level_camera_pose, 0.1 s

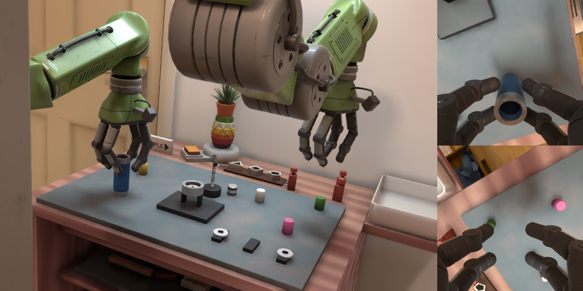R 237 280 873, 0 100 0, -79 0 -62, 33, tips 18 -25 147, 18 25 147, -18 25 147, -18 -25 147. L -159 350 898, 0 100 0, -73 0 -69, 22, tips 18 19 147, 18 -19 147, -18 -19 146, -18 19 146. Base. Camera 429, 3 31 95, 99 -10 0
R559570468500600500421500438033t500500500i500500500m500500500r500500500 L460587474500600500427500431022t500500500i500500500m500500500r500500500 B500500500

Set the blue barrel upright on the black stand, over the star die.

L460587474500600500427500431014t500495500i500505500m500505500r500495500
